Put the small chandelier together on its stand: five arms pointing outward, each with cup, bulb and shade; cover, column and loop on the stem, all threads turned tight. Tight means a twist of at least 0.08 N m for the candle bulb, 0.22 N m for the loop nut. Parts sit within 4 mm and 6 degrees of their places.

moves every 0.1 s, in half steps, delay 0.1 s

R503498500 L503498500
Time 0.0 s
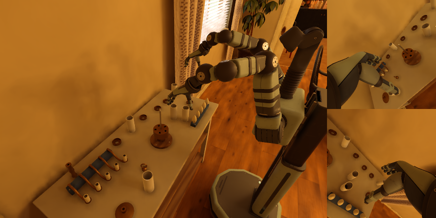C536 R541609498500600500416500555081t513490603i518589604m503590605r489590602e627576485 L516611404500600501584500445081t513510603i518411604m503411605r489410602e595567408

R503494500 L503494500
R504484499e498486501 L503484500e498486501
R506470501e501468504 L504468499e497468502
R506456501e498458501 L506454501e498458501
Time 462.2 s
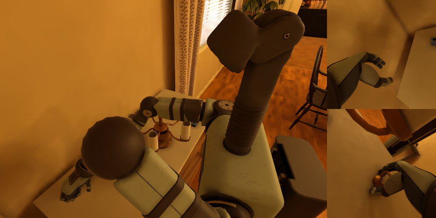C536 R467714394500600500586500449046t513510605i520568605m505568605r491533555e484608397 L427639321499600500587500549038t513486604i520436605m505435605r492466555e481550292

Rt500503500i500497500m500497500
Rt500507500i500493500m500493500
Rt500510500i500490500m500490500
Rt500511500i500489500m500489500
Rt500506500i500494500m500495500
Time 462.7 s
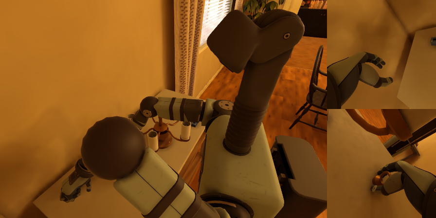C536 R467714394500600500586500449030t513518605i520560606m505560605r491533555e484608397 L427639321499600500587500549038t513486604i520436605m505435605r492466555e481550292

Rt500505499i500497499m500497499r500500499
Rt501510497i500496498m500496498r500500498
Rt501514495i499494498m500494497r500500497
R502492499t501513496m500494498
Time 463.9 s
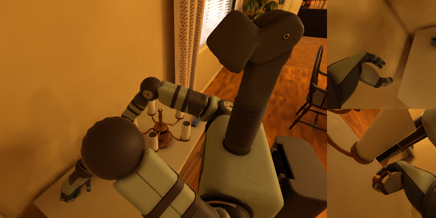C536 R467686394500600500586501449021t513523604i520556605m506556605r491534549e487586396 L427639321499600500587500549038t513486604i520436605m505435605r492466555e481550292

R502370499
R504376502r500501499
R506382508
R512398523
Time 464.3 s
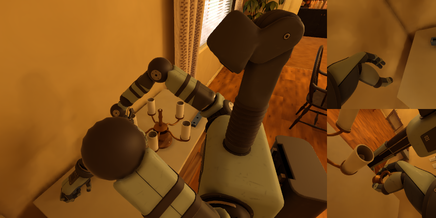C536 R467659394499600501586501449021t513523604i520556605m506556605r491535547e496566396 L427639321499600500587500549038t513486604i520436605m505435605r492466555e481550292

R521420542
R530446567
R539470588
R548486604
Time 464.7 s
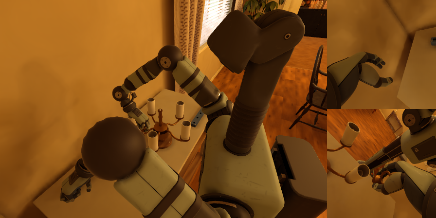C536 R472644405500600500586501449021t513523604i520556605m506556605r491536547e505557399 L427639321499600500587500549038t513486604i520436605m505435605r492466555e481550292

R551496612
R551498615
R549500613e496528545
R548500604e497534550
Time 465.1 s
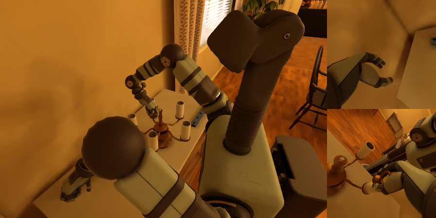C536 R482643430500600500586500449021t513523604i520556605m506556605r491536547e507557404 L427639322499600500587500549038t513486604i520436605m505435605r492466555e481550292

R543500588e503534550
R532498563
R522498539
R512496519
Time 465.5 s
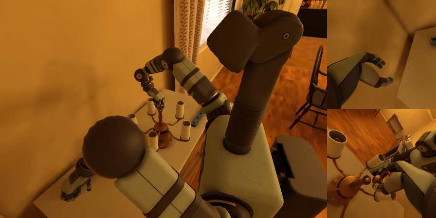C536 R489644447500600500586500449021t513523604i520556605m506556605r491536547e508563414 L427639322499600500587501549038t513486604i520436605m505435605r492466555e481551292

R506496508
hold
hold
hold
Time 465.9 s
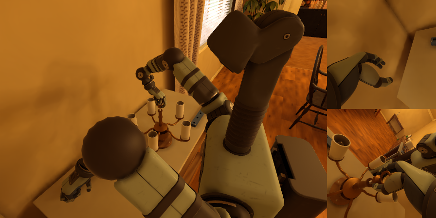C536 R490643450500600500586500449021t513523604i520556605m506556605r491536547e508564416 L427639321499600500587501549038t513486604i520436605m505435605r492466555e481550292

Rt503515496r500501500
hold
hold
hold
hold
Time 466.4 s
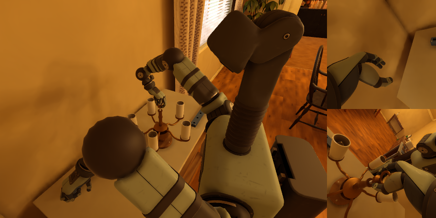C536 R490643450500600500586500449021t514523604i520556605m506556605r491537547e508564416 L427639322499600500587501549038t513486604i520436605m505435605r492466555e481551292

R504498495
hold
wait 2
R502500496t500515496
R502502496
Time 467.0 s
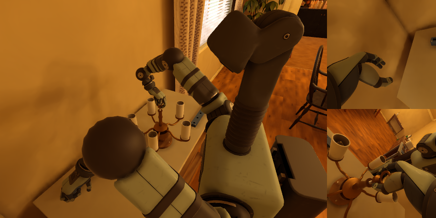C536 R490644449500600500586500449021t514523604i520556605m506556605r491537547e508564415 L427639322499600500587501549038t513486604i520436605m505435605r492466555e481551292

R502506499501500502500
R502508499502500503500
R503508498
R502508496
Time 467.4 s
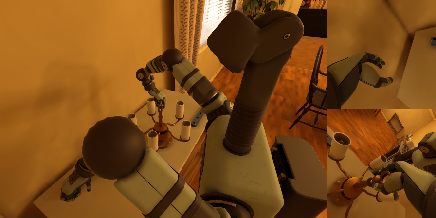C536 R490645449499600501586502449021t513523604i520556605m506556605r491537547e507564415 L427639322499600500587501549038t513486604i520436605m505435605r492466555e481551292

R502508496
R502508496
R503508498
R503508498
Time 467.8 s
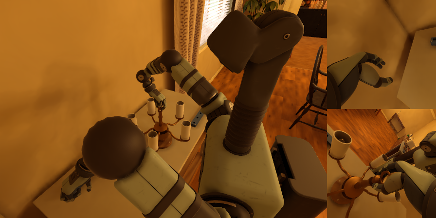C536 R490647449499600501586502449021t513523604i520556605m506556605r491537547e506565414 L427639322499600500587501549038t513486604i520436605m505435605r492466555e481551292

R502496496
hold
hold
hold
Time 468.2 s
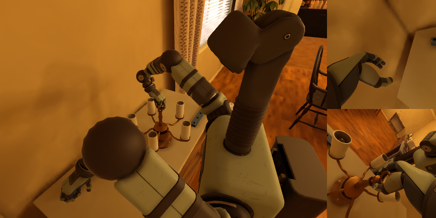C536 R490647449499600501586502449021t513523604i520556605m506556604r491537547e506565414 L427639321499600500587501549038t513486604i520436605m505435605r492466555e481551292

hold
hold
hold
R503496498
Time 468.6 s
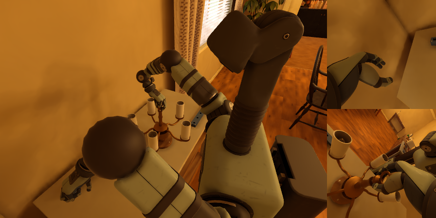C536 R490647449499600501586502449021t513523604i520556605m506556604r491537547e506565414 L427639322499600500587501549038t513486604i520436605m505435605r492466555e481551292

R503496500
R503496500
R503498500
R502500499
